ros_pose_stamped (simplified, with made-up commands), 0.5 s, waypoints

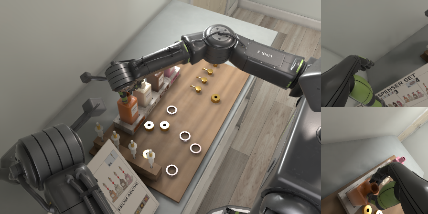R 594 -48 163, 0 1 -100, 45 -89 -1, 21, tips 15 30 124, 24 65 125, 7 65 125, -10 43 56, -22 42 51. L 467 355 411, 0 0 -100, -100 0 0, 96, tips 15 12 123, 21 -106 124, 4 -106 125, -13 -107 122, -28 -104 102. Base. Camera 158 455 920, 32 -54 -78, -86 -51 -1
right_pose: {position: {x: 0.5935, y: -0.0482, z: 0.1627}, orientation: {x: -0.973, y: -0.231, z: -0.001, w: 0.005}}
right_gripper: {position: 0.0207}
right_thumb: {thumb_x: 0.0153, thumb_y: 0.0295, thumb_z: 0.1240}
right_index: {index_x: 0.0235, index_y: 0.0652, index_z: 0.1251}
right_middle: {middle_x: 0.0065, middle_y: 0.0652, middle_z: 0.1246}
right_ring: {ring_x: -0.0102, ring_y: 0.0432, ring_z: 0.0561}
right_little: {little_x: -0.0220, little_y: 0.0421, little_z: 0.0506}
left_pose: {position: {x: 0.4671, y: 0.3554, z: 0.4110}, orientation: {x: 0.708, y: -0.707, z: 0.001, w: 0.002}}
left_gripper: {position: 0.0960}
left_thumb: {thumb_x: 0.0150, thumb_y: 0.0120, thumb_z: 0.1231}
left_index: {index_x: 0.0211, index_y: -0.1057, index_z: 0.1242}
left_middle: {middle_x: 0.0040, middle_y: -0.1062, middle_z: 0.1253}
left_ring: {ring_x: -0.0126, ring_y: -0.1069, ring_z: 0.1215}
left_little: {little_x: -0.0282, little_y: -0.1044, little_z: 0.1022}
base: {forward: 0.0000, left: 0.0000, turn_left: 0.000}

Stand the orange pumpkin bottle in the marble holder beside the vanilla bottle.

right_pose: {position: {x: 0.5934, y: -0.0480, z: 0.1517}, orientation: {x: -0.973, y: -0.232, z: -0.001, w: 0.005}}
right_gripper: {position: 0.0054}
right_thumb: {thumb_x: 0.0170, thumb_y: 0.0447, thumb_z: 0.1198}
right_index: {index_x: 0.0226, index_y: 0.0568, index_z: 0.1230}
right_middle: {middle_x: 0.0063, middle_y: 0.0602, middle_z: 0.1223}
right_ring: {ring_x: -0.0106, ring_y: 0.0426, ring_z: 0.0559}
right_little: {little_x: -0.0217, little_y: 0.0421, little_z: 0.0505}
left_pose: {position: {x: 0.4671, y: 0.3554, z: 0.4109}, orientation: {x: 0.708, y: -0.707, z: 0.001, w: 0.002}}
left_thumb: {thumb_x: 0.0150, thumb_y: 0.0119, thumb_z: 0.1231}
base: {forward: 0.0000, left: 0.0001, turn_left: 0.000}
